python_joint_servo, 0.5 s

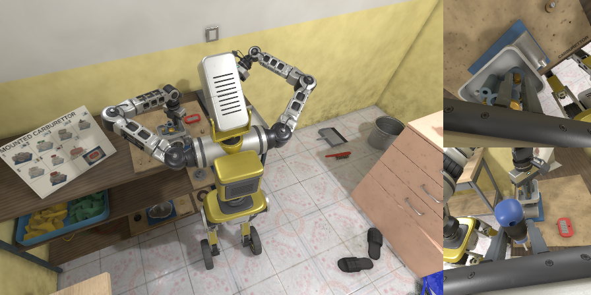R joints 111 48 -92 90 -26 76 -61, 415 -86 353, -23 80 -55, 96 27 -1, 32. L joints 120 48 -112 115 108 -83 15, 391 187 176, 1 0 -100, -73 -68 -1, 16. Torso joints 422. Base. Camera -554 189 1057, 63 -16 -76, -27 -96 -1
right.servo_j([1.943, 0.844, -1.599, 1.577, -0.450, 1.327, -1.071])
right.gripper.move(0.032)
left.servo_j([2.095, 0.836, -1.962, 2.009, 1.882, -1.441, 0.261])
left.gripper.move(0.016)
torso.move(0.422)
base.move(0.000, 0.000, 0.000)

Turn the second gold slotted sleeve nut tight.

right.servo_j([1.944, 0.843, -1.598, 1.576, -0.449, 1.328, -1.070])
right.gripper.move(0.023)
left.servo_j([2.180, 0.807, -2.067, 2.006, 1.931, -1.381, 1.407])
